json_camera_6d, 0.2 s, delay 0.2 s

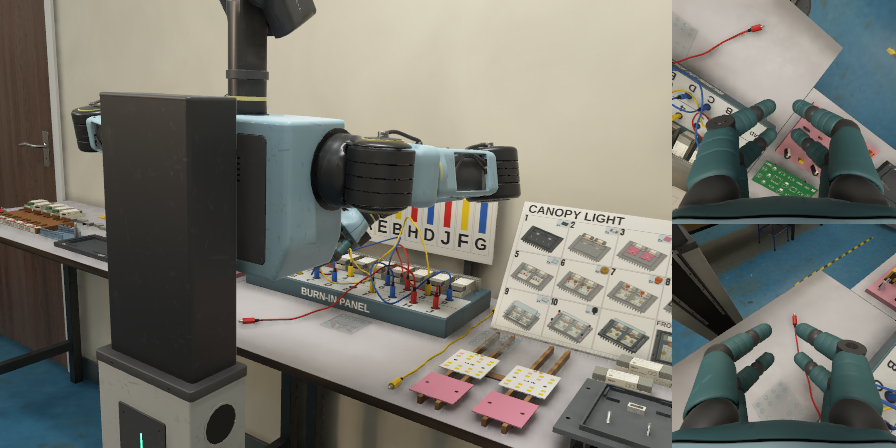R -51 64 1297, -78 62 -7, -25 -21 94, 24, tips 19 -20 131, 19 20 131, -19 19 131, -19 -19 131. L -252 -53 1446, -3 100 0, -100 -3 0, 16, tips 19 16 131, 19 -16 131, -19 -16 131, -19 16 131. Base. Camera 504, 3 -98 -22
{"right": {"position": [-0.051, 0.064, 1.297], "rotation": [-0.568, -0.758, -0.322, -0.249, -0.215, 0.944], "gripper": 0.024, "thumb": [0.019, -0.020, 0.131], "index": [0.019, 0.020, 0.131], "middle": [-0.019, 0.019, 0.131], "ring": [-0.019, -0.019, 0.131]}, "left": {"position": [-0.252, -0.053, 1.446], "rotation": [-0.002, 0.005, -1.000, -0.999, -0.034, 0.002], "gripper": 0.016, "thumb": [0.019, 0.016, 0.131], "index": [0.019, -0.016, 0.131], "middle": [-0.019, -0.016, 0.131], "ring": [-0.019, 0.016, 0.131]}, "base": [0.000, 0.000, 0.000]}

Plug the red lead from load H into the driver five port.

{"right": {"position": [-0.062, 0.074, 1.299], "rotation": [-0.530, -0.790, -0.307, -0.220, -0.221, 0.950], "gripper": 0.020, "thumb": [0.019, -0.018, 0.131], "index": [0.019, 0.016, 0.130], "middle": [-0.019, 0.017, 0.130], "ring": [-0.019, -0.017, 0.130]}, "left": {"position": [-0.252, -0.053, 1.446], "rotation": [-0.002, 0.005, -1.000, -0.999, -0.034, 0.002], "gripper": 0.016, "thumb": [0.019, 0.016, 0.131], "index": [0.019, -0.016, 0.132], "middle": [-0.019, -0.016, 0.131], "ring": [-0.019, 0.017, 0.131]}, "base": [0.000, 0.000, 0.000]}
